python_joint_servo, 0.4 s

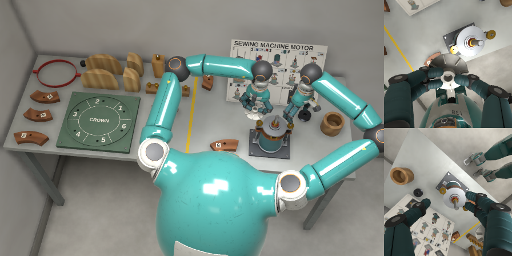R joints 106 75 -65 113 110 -100 -78, 413 -215 307, 0 0 -100, -78 62 0, 67, tips 0 -43 146, 12 41 147, -12 41 147. L joints 115 31 -67 93 -76 97 -16, 397 -57 292, 0 -1 -100, -26 -97 1, 18, tips 0 19 129, 12 -15 131, -12 -16 131. Torso joints 460. Base. Camera -565 -91 1668, 50 15 -85, 27 -96 -1
right.servo_j([1.842, 1.314, -1.133, 1.966, 1.925, -1.738, -1.359])
right.gripper.move(0.067)
right.move_thumb(0.000, -0.043, 0.146)
right.move_index(0.012, 0.041, 0.147)
right.move_middle(-0.012, 0.041, 0.147)
left.servo_j([2.015, 0.544, -1.177, 1.628, -1.319, 1.689, -0.283])
left.gripper.move(0.018)
left.move_thumb(0.000, 0.019, 0.129)
left.move_index(0.012, -0.015, 0.131)
left.move_middle(-0.012, -0.016, 0.131)
torso.move(0.460)
base.move(0.000, 0.000, 0.000)

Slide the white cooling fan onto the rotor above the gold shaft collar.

right.servo_j([1.842, 1.313, -1.134, 1.965, 1.924, -1.738, -1.360])
right.gripper.move(0.066)
right.move_index(0.012, 0.042, 0.147)
left.servo_j([2.015, 0.544, -1.178, 1.626, -1.319, 1.689, -0.284])
left.gripper.move(0.003)
left.move_thumb(0.000, 0.013, 0.127)
left.move_index(0.012, -0.010, 0.128)
left.move_middle(-0.012, -0.011, 0.128)
base.move(0.007, -0.061, 0.062)
